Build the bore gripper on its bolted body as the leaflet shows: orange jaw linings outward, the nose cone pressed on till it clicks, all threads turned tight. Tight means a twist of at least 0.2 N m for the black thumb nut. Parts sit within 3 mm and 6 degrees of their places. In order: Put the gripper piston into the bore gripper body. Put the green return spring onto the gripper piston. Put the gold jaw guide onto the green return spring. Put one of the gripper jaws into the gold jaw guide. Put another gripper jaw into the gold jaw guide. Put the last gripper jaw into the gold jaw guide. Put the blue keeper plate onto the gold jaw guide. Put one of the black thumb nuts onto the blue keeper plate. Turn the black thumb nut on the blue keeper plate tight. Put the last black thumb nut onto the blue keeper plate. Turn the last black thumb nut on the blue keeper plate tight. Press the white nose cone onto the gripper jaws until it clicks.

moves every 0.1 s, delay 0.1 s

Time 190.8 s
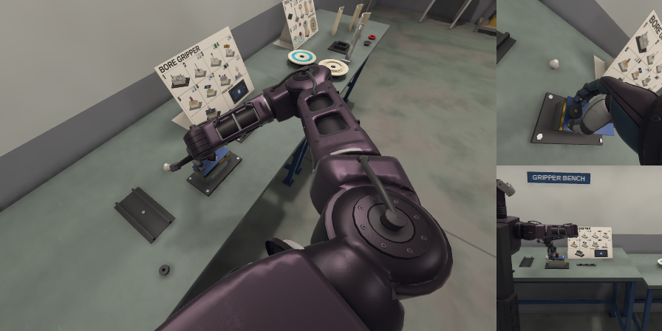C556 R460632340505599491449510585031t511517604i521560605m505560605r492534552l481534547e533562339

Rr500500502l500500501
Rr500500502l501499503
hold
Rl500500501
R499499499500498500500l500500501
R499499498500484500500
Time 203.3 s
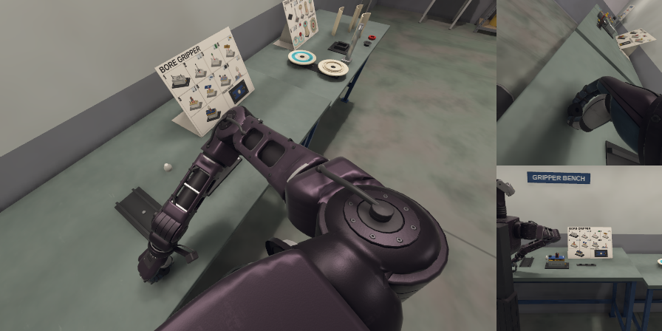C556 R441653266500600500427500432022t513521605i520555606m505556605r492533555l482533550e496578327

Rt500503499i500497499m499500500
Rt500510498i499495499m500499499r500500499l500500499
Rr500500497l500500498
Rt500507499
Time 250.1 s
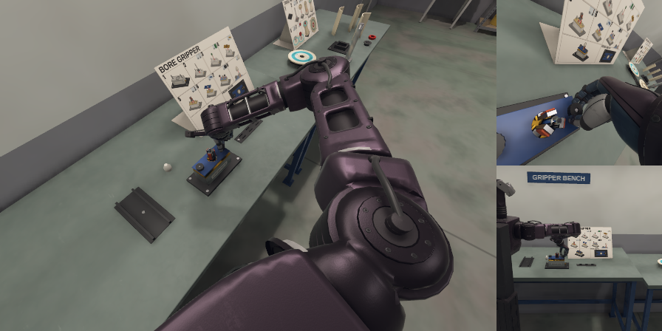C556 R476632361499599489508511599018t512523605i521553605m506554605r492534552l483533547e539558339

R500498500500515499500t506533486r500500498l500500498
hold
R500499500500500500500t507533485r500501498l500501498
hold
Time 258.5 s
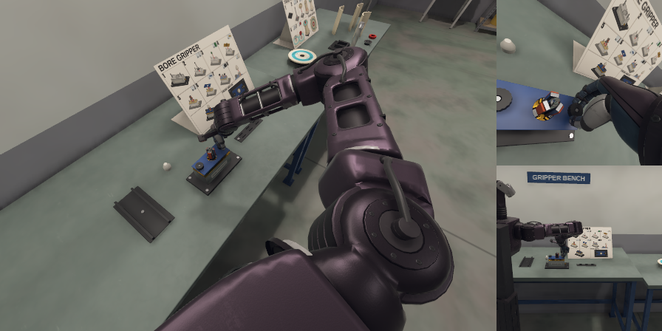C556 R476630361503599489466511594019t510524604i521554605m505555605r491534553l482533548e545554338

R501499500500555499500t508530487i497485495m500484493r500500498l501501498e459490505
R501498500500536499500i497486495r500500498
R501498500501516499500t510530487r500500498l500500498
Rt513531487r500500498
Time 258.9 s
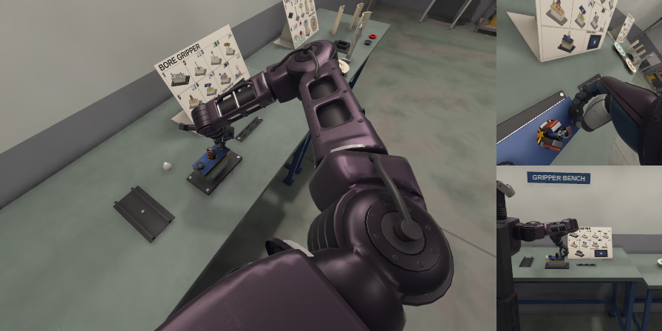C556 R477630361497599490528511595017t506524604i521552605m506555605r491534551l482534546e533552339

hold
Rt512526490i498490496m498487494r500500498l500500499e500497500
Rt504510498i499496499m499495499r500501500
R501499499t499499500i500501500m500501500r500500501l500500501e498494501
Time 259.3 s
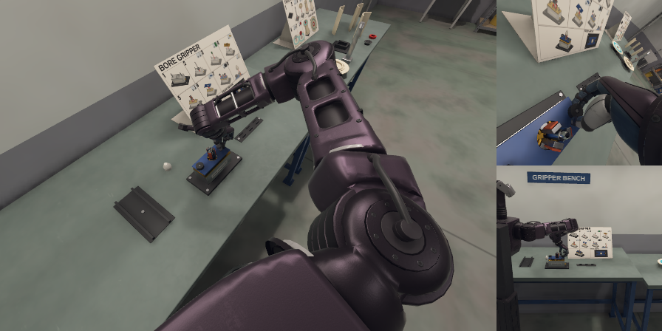C556 R476631361497599490529510595018t507523604i521552605m506555605r492534549l482534544e531553339

Rt499497500i500503500m501503500e499495500
Rt500496500i500505500m501505500
Rt504495500i499507500m500506500r500500502l500500501
Rt505497500i499505500m499502500l500500501
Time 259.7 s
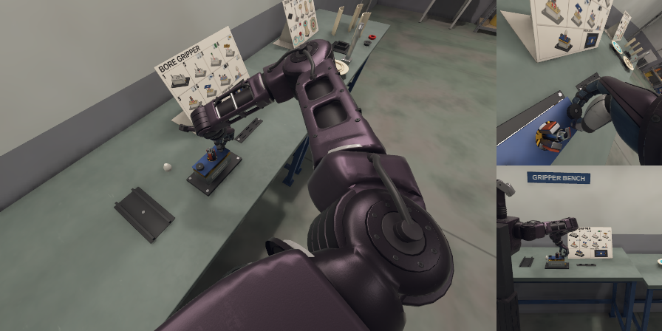C556 R477631361497599490529510595026t506519604i521557605m507559605r492534550l482534546e530552339

Rt505499500i499502500l500500501
R499499499500498500500t503501500m499499500r500500502l500500501
R499500499500485500500t502501500l500500501
R499500499500470500500r500500502l500500501e518495499
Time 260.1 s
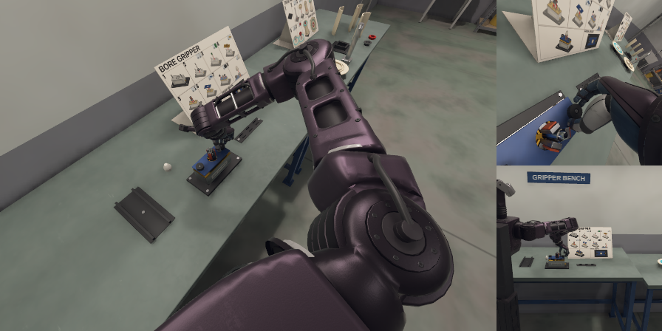C556 R476631362497599490526510596030t511518604i520560605m506560605r492534553l481534547e530552339

R500499498500461500500r500500503l501499503
R499498498500461500500r500500502e529506498
R499499499500474500500l500500501
Rl500500501
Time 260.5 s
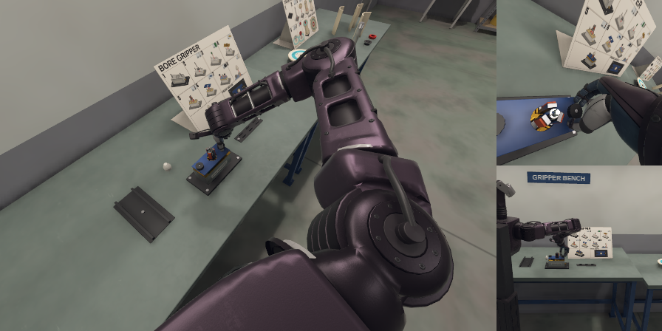C556 R476631361503599490475510596030t512518604i520560605m505560605r492534555l482533550e539551339

hold
Rt501505500i500496500m500495500
hold
Rt501500500i500496500m500495500
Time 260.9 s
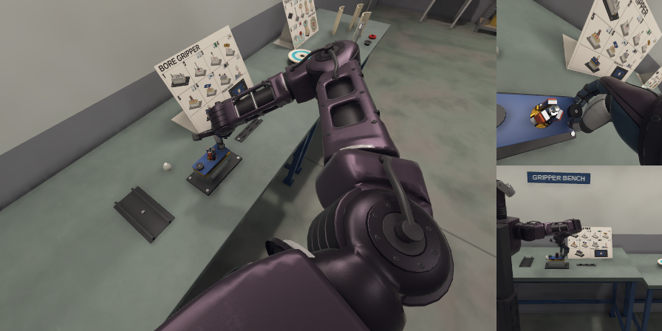C556 R476631362503599490471510595026t512519604i520558605m505558605r492534555l482533550e541552339

R500499499i500496500m500495500
Ri500496500m500494500
Ri500495500m500500499
Rt500507499i500498499m500497498
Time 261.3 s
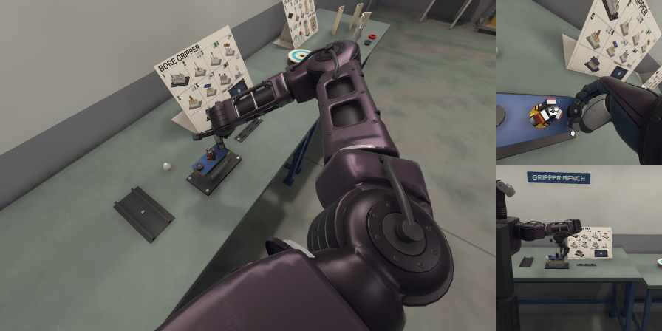C556 R476631362503599490471510595023t513518604i520554605m506553606r492534555l482533550e541552338

Rt502520495i499494498m499491496r500501498l500500498
Rt503529490i498488495m499486494r500500497l501500498
Rt502522493i498490497m499489496
Rt503523492i498488496m499487495r500500498l501500498
R499499499500507500500r500500498
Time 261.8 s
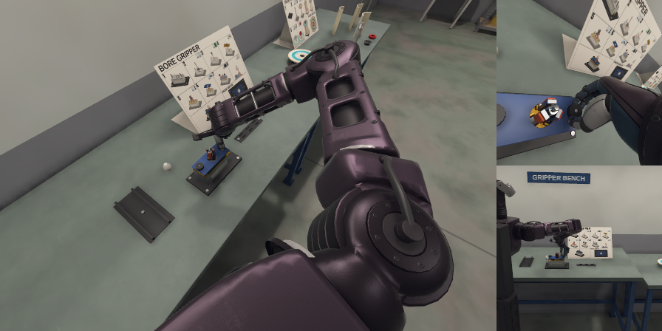C556 R476631361503599490471510595019t512521604i520553605m505553605r492534553l482533548e541552339

R500499499500515500500t504524492r500500498l500500498
R500499499500520500500t504527490i498487496m500486494r500500498l500500498
R500499499500520500500t506530488i497485495m500485493r500500498
R500499499500520500500t508531487i497485494r500500498l500500498
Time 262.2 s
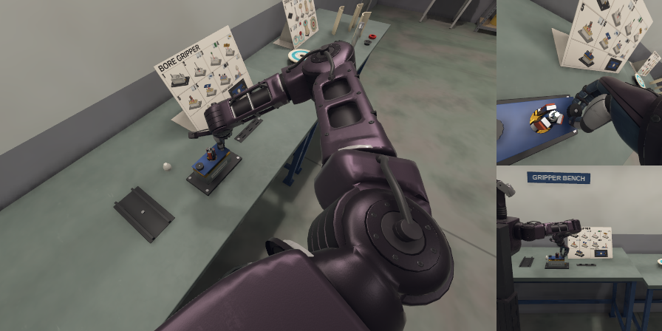C556 R476631362501599490489510599018t510521604i520553605m504552605r492534551l482533546e539553339

R501499499500521500500m501484492r500501498
R501499498500521500500l500501498e484495502
R501499498500520500500t508526491i498489496m501487494e481489501
R501499498500513499500t504510498i499496499m499494498l500500501
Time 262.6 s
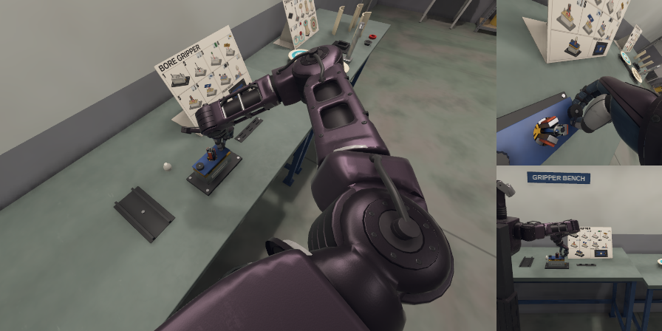C556 R476630362497599490518510598018t507522604i520551605m506553605r492534548l482534544e534553339

Rt502499500i500501500m497500500r500499501
R501499498500501500500t503497500i500503500m498502500
Rt503495500i500505500m498503500
Rt504495500i499506500m500506499r500500502l500500501
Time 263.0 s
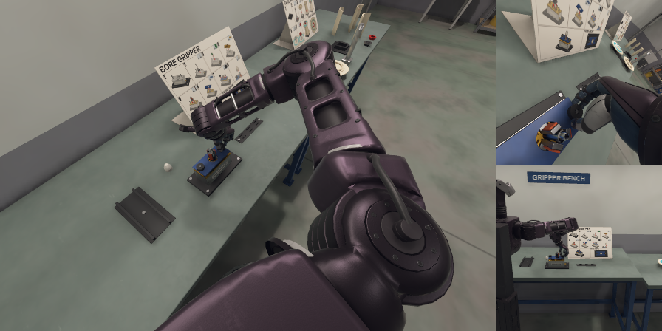C556 R477632361497599490529510595022t506520604i520554605m504555606r492534549l482534545e531552339

Rt504498500i499506500
Rt503501501i500503500m502503500r500501504l500500501
R499500499500499500500t502502501r500500503l500500501
R499500499500488500500r500500503l500500501
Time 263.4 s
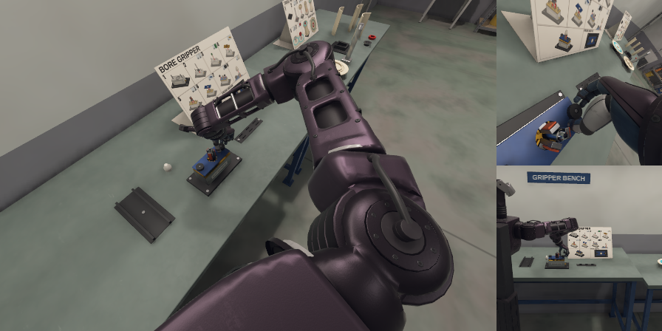C556 R476632361497599490529510595031t511517604i520560605m504560605r492534551l482534546e531552339

R499499499500475500500t501501500l500500501
R500499499500468500500r500500502l500500501
R500499498500468500500l500500501
R499499498500479500500l501499503
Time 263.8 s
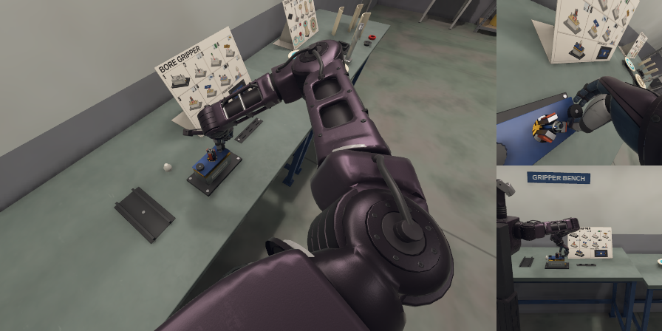C556 R476632362500599489500511599030t512518605i520560605m505560605r492534554l481533547e536552339

R499499499e509502499
R499500499500498500500
Rt500505500i500496500m500495500
hold
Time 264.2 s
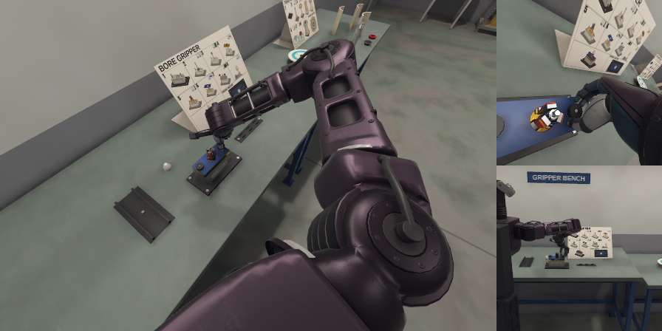C556 R476631362502599490481511598029t512518604i520560605m505560605r492534555l482532550e539551339

Rt501500500i500496500m500494500
R500499499t500499500i500496500m500494500
Ri500496501m500499500
Ri500496500
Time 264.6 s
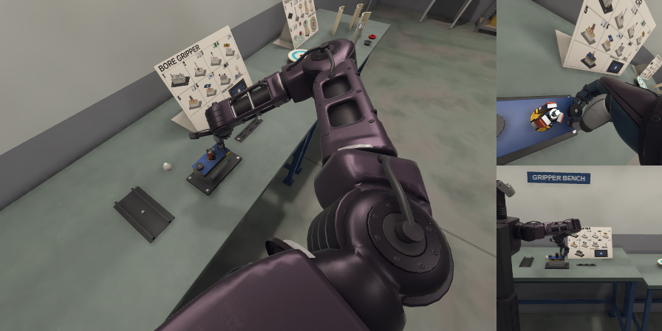C556 R476631362502599490481511598024t513519605i520555605m505555606r492534555l482532550e539551339

Rt500506499i499498499m500496498
Rt502518495i499493497m500490496r500500498l500501499
R500499498500501500500t502525492i498489496m499487495l500500498
R500499498500506500500r500500497l501500498
R500499499500513500500l501500498
R500499499501516500500i498489496m500488495r500500498l501500498
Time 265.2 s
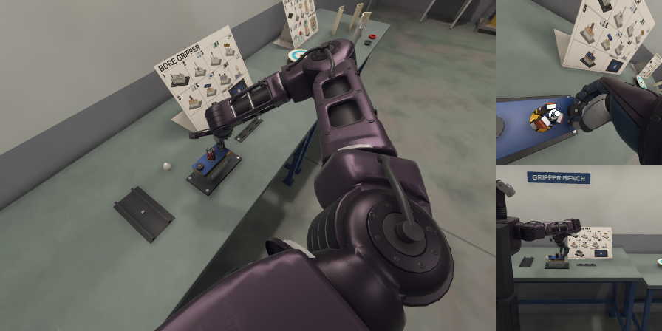C556 R476631361502599489484511598019t513521604i520553605m504553605r492534553l482533548e539552339

R500499499501517500500r500500498l500500498
R501499499500517500500t504524491i498489496m501487494r500500498l500500498
R501499499500517500500t506527490i498488496m500485493r500500498l500500498
R501499498500517500500t508530488i498487495m499484492r499500498e487496501
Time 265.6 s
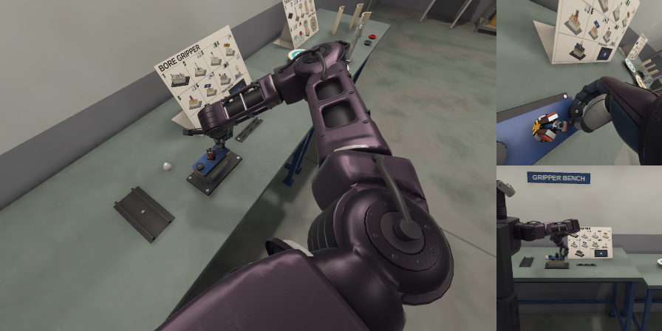C556 R476631362499599490508510599019t509521604i520552605m505553605r492534551l483533546e536553339

R501499498500516500500t507526491i498489496m499486494r500500498e486492501
R501499498500511500500t504510498i499496499m501495498r500501500
Rt502498500i499501500m501501500r500500501l500500501
Rt502496500i499504500m501503500
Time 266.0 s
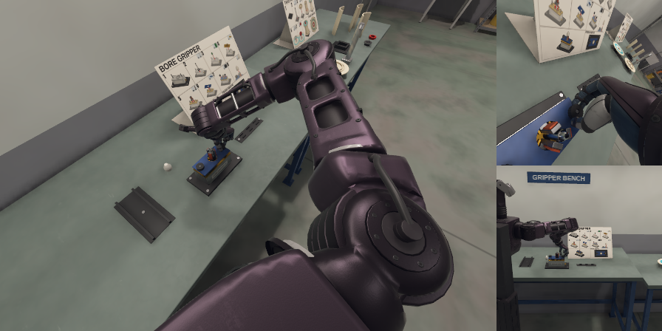C556 R476631361497599490528510595018t506522604i520551605m505554606r492534549l482533544e531552339

Rt503494500i500505500m501504500
Ri500503500
Rt501499500i500502500m500502500
Rt502501500i500502500m500502499r500500502l500500501
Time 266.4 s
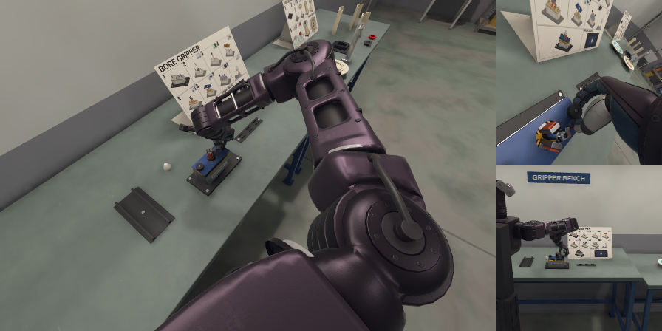C556 R476631361497599490529510595028t509517604i520557605m506558606r492533550l482533545e530552339

R500499499500498500500i500502500r500500503l500500503
R500499499500488500500t503501501i500502501
R499499499500476500500t502501501r500501503l500500503e512494499
R499500499500470500500i500501500m499500500r500500502
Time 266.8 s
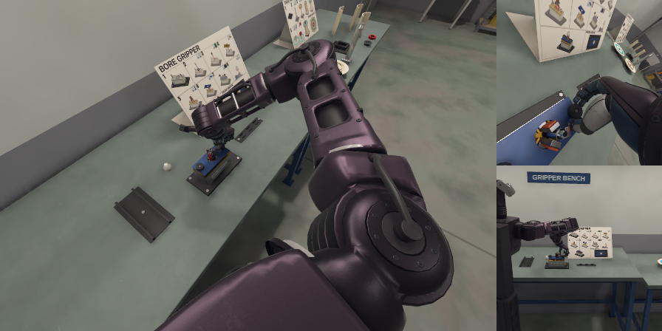C556 R477631361497599490523510597029t511517604i520559605m506560605r492533553l482533548e532552339

R499499499500470500500e523503499
R499499499500479500500r500500501
hold
hold
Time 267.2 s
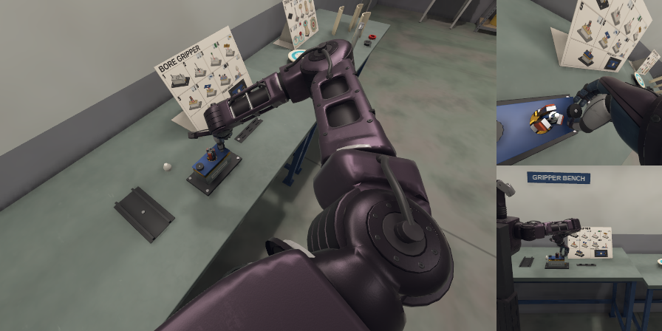C556 R476631362502599490484511598029t512518605i520560605m505560605r492534555l482533549e539552339

Rt501505500i500496500m500496500
Rt501506500i500495500
Rt501501500i500495500m500496500
R500499499i500495500m500496500
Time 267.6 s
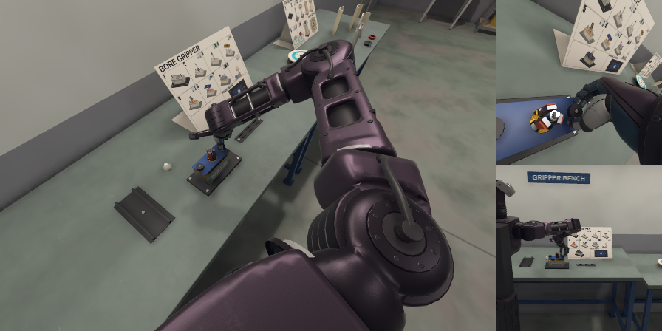C556 R476631362502599490483510598025t512520605i520557605m505557605r492534555l482533550e539552339

Ri500495500m500496500
Ri499500500m500496501
Rt501513497i499495498m500497498
Rt502525492i498490496m500492496r500500498l500500498
